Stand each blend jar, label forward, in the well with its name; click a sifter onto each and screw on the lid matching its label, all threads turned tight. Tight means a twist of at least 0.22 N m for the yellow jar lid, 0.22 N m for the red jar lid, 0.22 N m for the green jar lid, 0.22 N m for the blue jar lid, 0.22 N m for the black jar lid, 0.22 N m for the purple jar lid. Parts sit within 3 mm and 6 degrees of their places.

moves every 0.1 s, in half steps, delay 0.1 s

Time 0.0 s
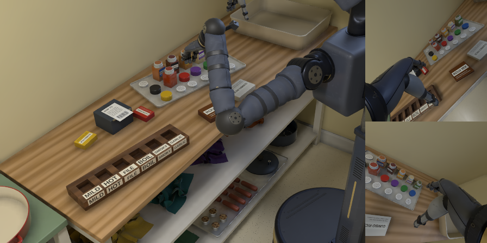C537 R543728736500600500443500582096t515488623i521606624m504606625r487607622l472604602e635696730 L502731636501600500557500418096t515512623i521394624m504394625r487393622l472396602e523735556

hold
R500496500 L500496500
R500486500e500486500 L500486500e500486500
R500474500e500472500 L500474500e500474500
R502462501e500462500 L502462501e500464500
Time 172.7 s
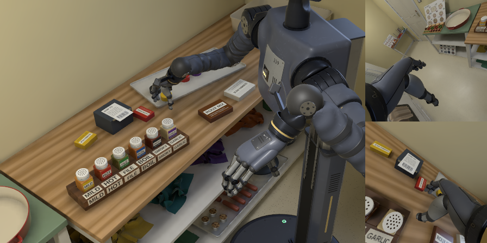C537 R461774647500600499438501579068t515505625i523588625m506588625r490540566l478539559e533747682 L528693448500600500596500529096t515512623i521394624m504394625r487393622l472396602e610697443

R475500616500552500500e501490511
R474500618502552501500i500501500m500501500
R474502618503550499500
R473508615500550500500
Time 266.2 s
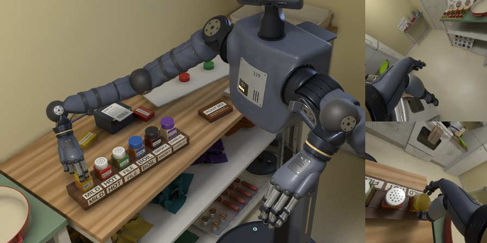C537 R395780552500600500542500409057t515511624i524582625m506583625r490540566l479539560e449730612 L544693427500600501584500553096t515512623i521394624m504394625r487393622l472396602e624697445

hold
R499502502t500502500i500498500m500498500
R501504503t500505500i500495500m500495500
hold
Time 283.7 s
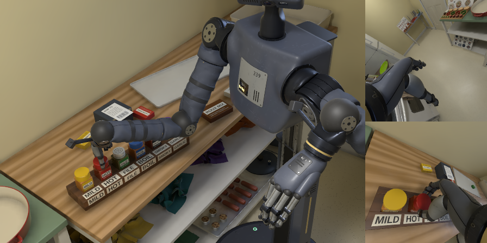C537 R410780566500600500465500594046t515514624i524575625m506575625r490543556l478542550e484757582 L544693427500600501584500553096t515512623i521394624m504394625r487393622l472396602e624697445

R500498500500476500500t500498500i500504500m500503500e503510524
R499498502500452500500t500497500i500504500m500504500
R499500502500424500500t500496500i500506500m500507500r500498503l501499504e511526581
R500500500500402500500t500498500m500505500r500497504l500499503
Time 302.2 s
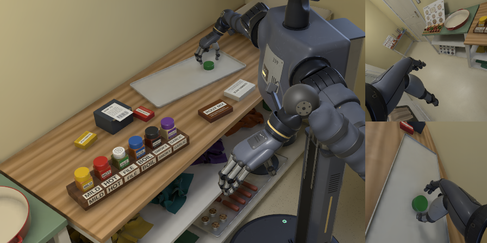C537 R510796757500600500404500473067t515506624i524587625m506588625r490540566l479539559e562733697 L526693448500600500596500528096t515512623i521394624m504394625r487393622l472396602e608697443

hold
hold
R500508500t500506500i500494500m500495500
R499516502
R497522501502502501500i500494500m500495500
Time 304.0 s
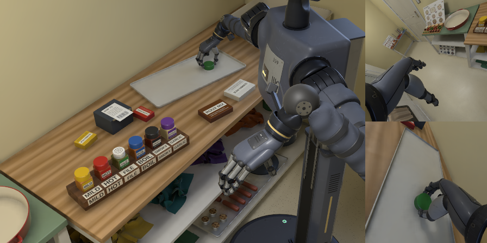C537 R510802757500600501404500473044t515516624i524575626m506575625r490540562l479539556e559733697 L526693448500600500596500528096t515512623i521394624m504394625r487393622l472396602e608697443

R492480485500496500500r500500497l500500498
R483454461500490500500
R471428437500482500500r500501497l500501498
R460410412500476500500
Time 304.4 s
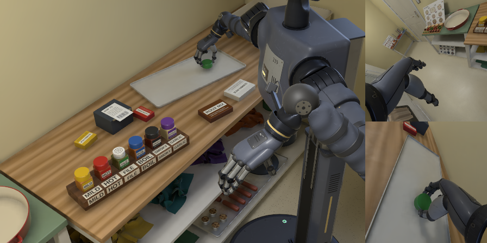C537 R506793749500600501406501466044t514516624i524575626m506574625r490540559l479540553e567736694 L526693448500600500596500528096t515512623i521394624m504394625r487393622l472396602e608697442

R452402397497474501500
R450412392497472501500t503530493r500501499l500501499
R448428390498470499500
R448456390498470499500
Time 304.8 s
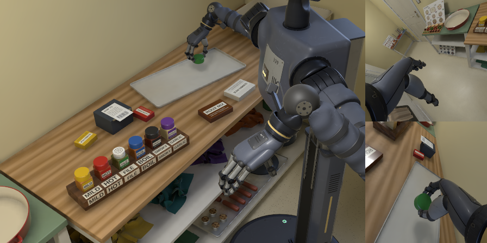C537 R495774726500600501415501447044t515516624i524575626m506574625r490541557l478541552e572737691 L526693448500600500596500528096t515512623i521394624m504394625r487393622l472396602e608697443

R448482392498470499500r499501499l500501499
R448494392497470501500
R448498392497470501500
R448500390498470499500
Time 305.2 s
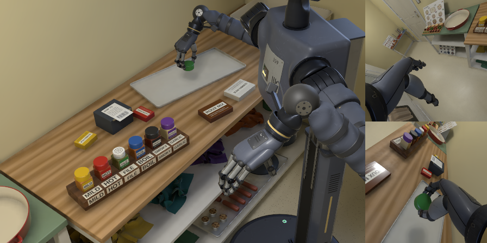C537 R484772702500600501429501429044t515516624i524575626m506574625r490542556l478542551e568740690 L526693448500600500596500528096t515512623i521394624m504394625r487393622l472396602e608697443

R446500389498470499500
R448500392497470501500
R448500392499472502500
R448498392499472502500
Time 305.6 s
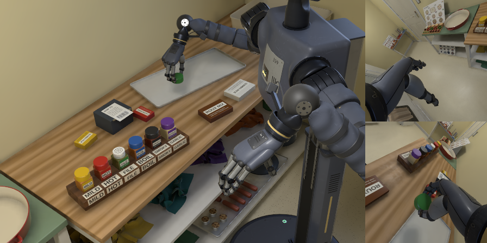C537 R472772678500600501447501415044t515516624i524575626m506574625r490542556l478542551e558741691 L526693448500600500596500528096t515512623i521394624m504394625r487393622l472396602e608697443

R448498392497470501500
R448500392498470499500
R445500393500472500500
R445500393499472502500
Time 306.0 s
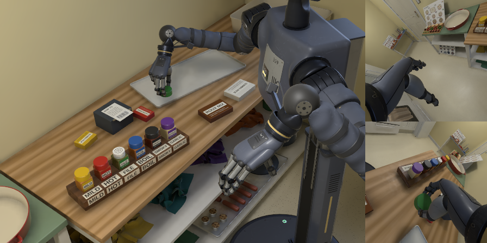C537 R461772654501600501467501405044t515516624i524575626m506574625r490542556l478542551e540740691 L526693448500600500596500528096t515512623i521394624m504394625r487393622l472396602e608697443

R447500394497472501500
R448498392497472501500
R448498392499470502500
R446500391499470502500
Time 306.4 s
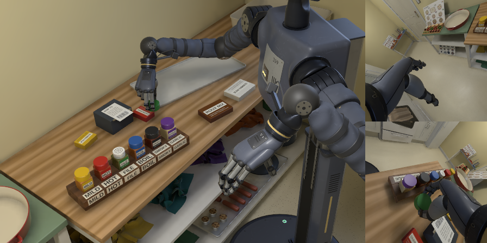C537 R449772630500600501489501401044t515516624i524575626m506574625r490542556l478542551e520741681 L526693448500600500596500528096t515512623i521394624m504394625r487393622l472396602e608697443

R448500392498472499500
R448498392500472500500
R450498390499472502500t504530492i498484496m500487496r500501500
R450498390499472502500
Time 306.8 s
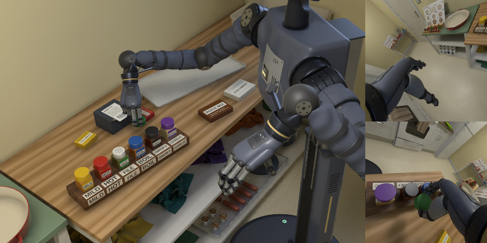C537 R438772606501600500511500401044t515516624i524575626m506574625r490542556l478542551e500741662 L526693448500600500596500528096t515512623i521394624m504394625r487393622l472396602e608697443

R450500392499470502500
R452500399499472502500
R457500409499476502500
R470502434499482502500
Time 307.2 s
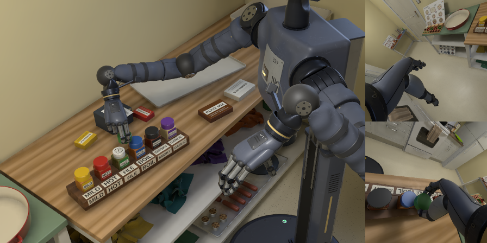C537 R427772584500600501532500405044t516516624i523575625m506574625r490543556l478542551e485733639 L526693448500600500596500528096t515512623i521394624m504394625r487393622l472396602e608697442

R483504459500490500500
R491510482500496500500
R497514497
R499512502497500501500
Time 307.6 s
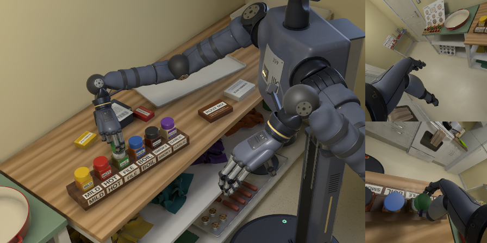C537 R424774578500600501537501407044t516516624i523575625m506574625r490543556l478542551e482730632 L526693448500600500596500528096t515512623i521394624m504394625r487393622l472396602e608697442

hold
hold
Rt501530493
hold
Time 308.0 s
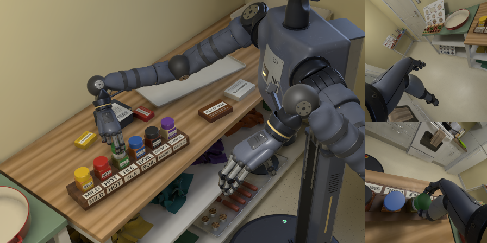C537 R424774578500600500537500407044t516516624i523575625m506574625r490543556l478542551e482730632 L526693448500600500596500528096t515512623i521394624m504394625r487393622l472396602e608697443

hold
R498506499
R497514497
R499524497
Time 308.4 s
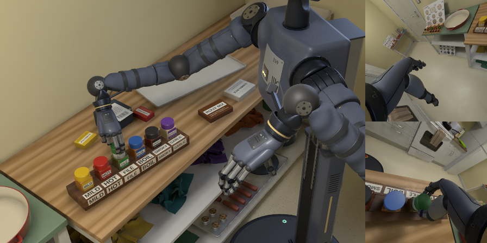C537 R424776578500600500537500407044t515516624i523575625m506574625r490543556l478542551e482730632 L526693448500600500596500528096t515512623i521394624m504394625r487393622l472396602e608697443

R498530499500504500500
R500522500500524500500
R498506499500548500500
R499504502500576500500
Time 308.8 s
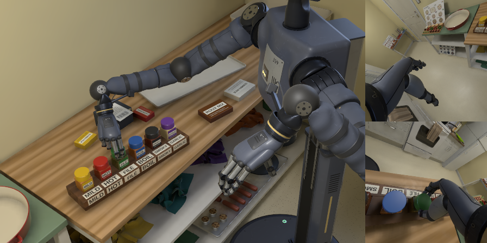C537 R424780578500600500519500402044t514516624i524575625m506574625r490543556l478542551e486735635 L526693448500600500596500528096t515512623i521394624m504394625r487393622l472396602e608697442

R499504502500600500500
R499504502500612500500e568566538
R497504501500612500500
R497504501499612502500
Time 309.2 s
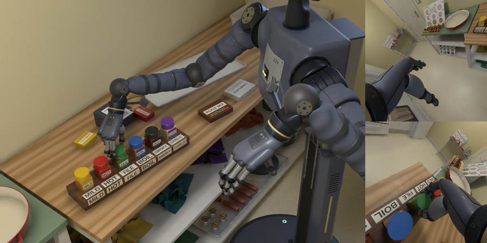C537 R423780578501600501444501417044t514516624i524574625m506574625r490543556l478542551e499748642 L526693448500600500596500528096t515512623i521394624m504394625r487393622l472396602e608697443

R499504502499612502500e552548462
R499504502500614500500t504530492m500487496
R499504502500614500500
R499504502500612500500
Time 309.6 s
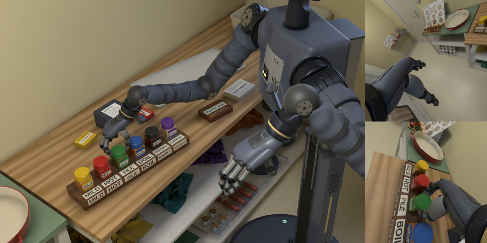C537 R423780579500600500401500486044t514516624i524574625m506574625r490543556l478542551e507756630 L526693448500600500596500528096t515512623i521394624m504394625r487393622l472396602e608697442

R500504500500612500500e483486434
R499504502502614501500e464468441
R499504504502610501500
R502502501503594499500e471460426
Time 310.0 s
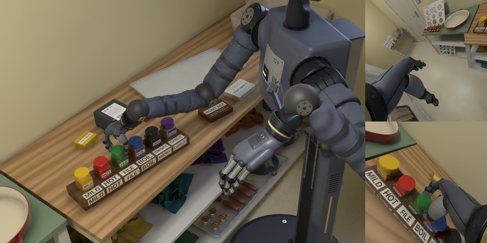C537 R423780579500600499423500564044t514515624i524574625m506574625r490543556l478542551e503751614 L526693448500600500596500528096t515512623i521394624m504394625r487393622l472396602e608697442

R503502499503574499500e464458455
R500502500502542501500t505531493
R499502502500514500500
hold
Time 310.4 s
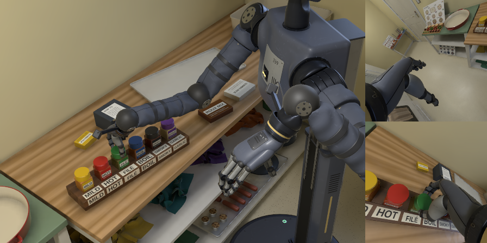C537 R424780579500600500449500586044t514516624i524574625m506574625r490543556l478542551e498746608 L526693448500600500596500528096t515512623i521394624m504394625r487393622l472396602e608697442

hold
Rt503523496i498488498m500490498e494496506
R500500500t501508499i499496499m500497499
R500498500t500499500i500501500m500501500e491494508
